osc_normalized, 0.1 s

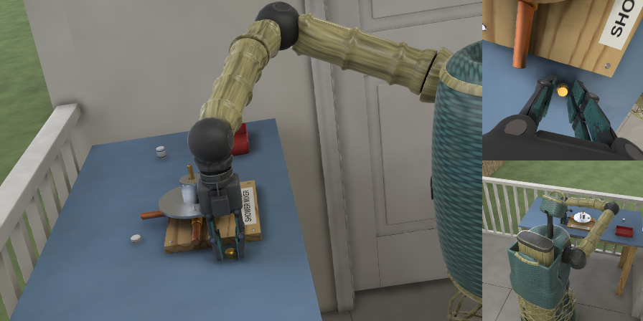R 592 199 27, 0 0 -100, -96 -29 0, 31. Base. Camera 163 1272 702, 30 -87 -39, -95 -27 -15

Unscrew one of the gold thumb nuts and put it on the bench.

[0.001, 0.002, 0.002, 0.000, 0.000, 0.000, 0.34, 0.000, 0.000, 0.000]
